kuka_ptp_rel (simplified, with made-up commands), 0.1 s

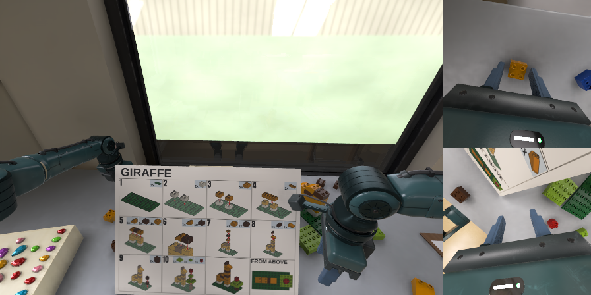R joints 105 58 -111 134 89 -79 5, 324 -202 850, 1 0 -100, 94 -34 1, 51. L joints 82 38 -101 42 98 -63 -4, 638 400 759, 20 -3 -98, -13 -99 0, 51. Torso joints 302. Base. Camera 119 4 1253, 85 4 -52, 4 -100 0

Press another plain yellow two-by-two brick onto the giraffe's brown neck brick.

; hold
